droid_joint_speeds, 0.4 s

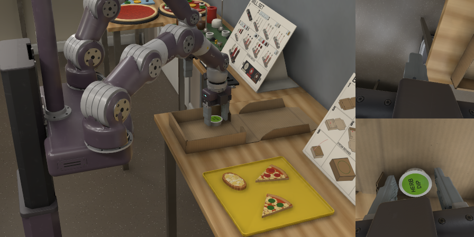R joints -36 66 6 57 0 50 112, 499 136 965, 1 1 -100, -97 -25 -1, 63. L joints 20 29 21 90 0 40 -20, 458 333 1063, 0 0 -100, -1 -100 0, 0. Torso joints 833. Base. Camera -118 -1418 1896, 25 84 -49, 96 -30 -1

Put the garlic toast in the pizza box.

[0.10, -0.52, 0.09, 0.42, -0.01, 0.04, -0.11, 0.33, 0.00, 0.00, 0.00, 0.00, 0.00, 0.00, 0.01, 1.00, 0.000, 0.000, 0.000, 0.000]
